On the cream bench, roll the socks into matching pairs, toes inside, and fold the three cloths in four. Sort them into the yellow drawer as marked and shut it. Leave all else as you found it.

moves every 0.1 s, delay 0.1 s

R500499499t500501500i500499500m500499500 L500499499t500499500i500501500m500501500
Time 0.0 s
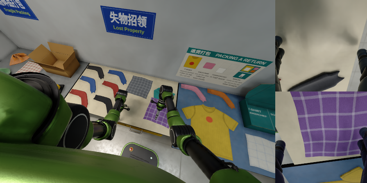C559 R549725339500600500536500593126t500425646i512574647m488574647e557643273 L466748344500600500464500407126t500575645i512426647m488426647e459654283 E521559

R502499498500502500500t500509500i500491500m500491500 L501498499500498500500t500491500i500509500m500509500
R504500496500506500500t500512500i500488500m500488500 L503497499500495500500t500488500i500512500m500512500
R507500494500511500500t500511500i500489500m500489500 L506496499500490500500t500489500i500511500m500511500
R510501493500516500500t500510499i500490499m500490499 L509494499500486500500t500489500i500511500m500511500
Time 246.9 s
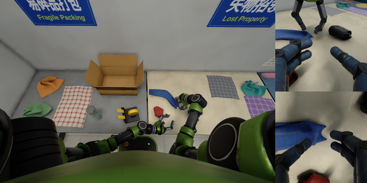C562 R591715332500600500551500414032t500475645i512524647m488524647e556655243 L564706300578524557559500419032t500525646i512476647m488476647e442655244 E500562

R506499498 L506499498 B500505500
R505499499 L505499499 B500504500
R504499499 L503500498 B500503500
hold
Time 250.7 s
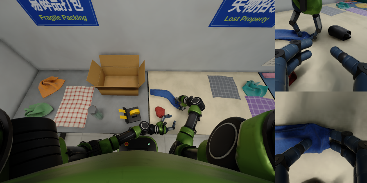C562 R591724335496600507550508414030t500476645i512523646m488523646e556655244 L567706300578524557559500419032t500525646i512476647m488476647e444655246 E500562

R498501502t500505500i500496501m500496501
R498501502t500505500i500496501m500496501
R497502502t500505500i500496500m500496500
R497502502t500505500i500495500m500495500
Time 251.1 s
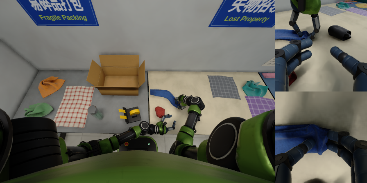C562 R590724336496600507550508414018t500482646i512518647m488517647e557655245 L567706300578524557559500419032t500525646i512476647m488476647e444655246 E500562

R497501502t500505500i500495500m500495500
R497501502t500505500
R497502502t500505500i500495500m500495500
R497502502t500505500i500495500m500495500
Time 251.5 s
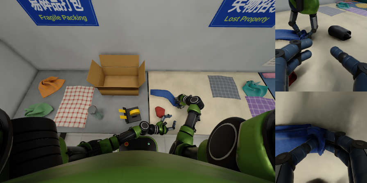C562 R590724337496600508550509414007t500488645i512512647m488512647e557655245 L567706300578524557559500419032t500525646i512476647m488476647e444655245 E500562

R498501502t500505500i500495500m500495500
R498501501t500505500i500495500m500494500
R499502500t500501500i500494500m500494500
Ri500493499m500493499
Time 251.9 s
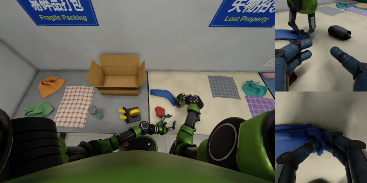C562 R589724339496600508550509414000t500492646i512509647m488509648e557655246 L567706300578524557559500419032t500525646i512476647m488476647e444655246 E500562

Ri500492499m500498499
R499502499t500504498i500496498m500496498
Rt500509497i500494497m500493497
Rt500512495i500491496m500489496
Rt500514494i500490495m500488495
Rt500513494m500489495
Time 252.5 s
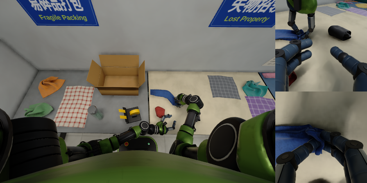C562 R589724339496600508550509414000t500491646i512506647m488507648e557655246 L567706300578524557559500419032t500525646i512476647m488476647e444655245 E500562

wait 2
R499498500497501499500
R498495501495501497500
R497491503491500495500
R496487505488500493500
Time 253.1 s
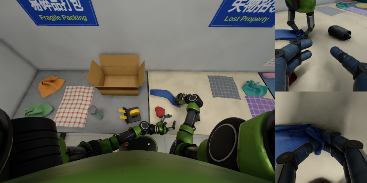C562 R589723339498600504550504413000t500491646i512506647m488506647e558655246 L567706300578524557559500419032t500525646i512476647m488476647e444655245 E500562

R495486506486500492500
R494487507486500492500
R494488508486500492500
R495490508486500492500
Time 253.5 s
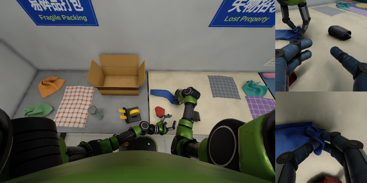C562 R587719341507599487549486414000t500491646i512506647m488506647e560655252 L567706300578524557559500419032t500525646i512476647m488476647e444655245 E500562

R494491508485500491500
R494493509485500491500
R493494510486500492500
R493495511486500492500
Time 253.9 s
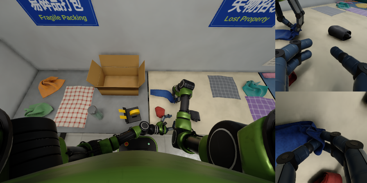C562 R586716344517594470547465419000t500491646i512506647m488506647e562654261 L567706300578524557559500419032t500525646i512476647m488476647e444655245 E500562

R492497512486500492500
R492498512486500491500
R491499512486500491500
R492500512486500492500
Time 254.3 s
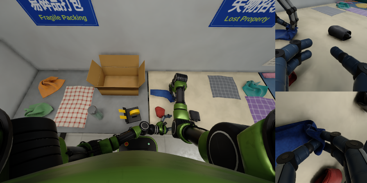C562 R584715347526585454542447427000t500492645i512507647m488506647e563651273 L567706300578524557559500419032t500525646i512476647m488476647e444655245 E500562

R491502513486500492500
R492504513486500492500
R492506513486500492500
R492508511487500492500
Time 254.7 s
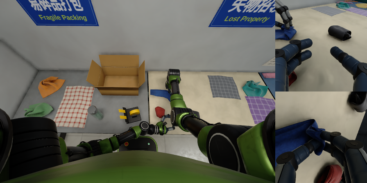C562 R581716352534572440536431438000t500492645i512507647m488506647e562646288 L567706300578524557559500419032t500525646i512476647m488476647e444655245 E500562

R493508509490500493500
R495506505492500495500
R497503502
R499501500
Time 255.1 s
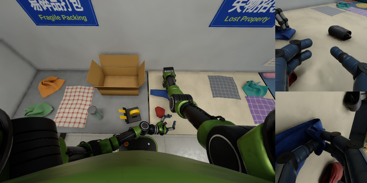C562 R579718355539561431530421447000t500492645i512507647m488507647e560636304 L567706299578524557559500419032t500525646i512476647m488476647e444655245 E500562

hold
hold
hold
hold
R499500500507500504500t500511495
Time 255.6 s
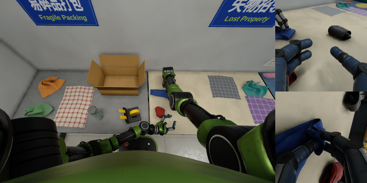C562 R579719355539560431530420448000t500492645i512507647m488507647e560634306 L567706299578524557559500419032t500525646i512476647m488476647e444655245 E500562

R499500501513500508500t500505497i500497497m500496497
R499499501518500510500t500492500i500508499m500508499
R499497501520500511500t500484500i500516499m500516499
R498497502520500511500t500482501i500517500m500517500
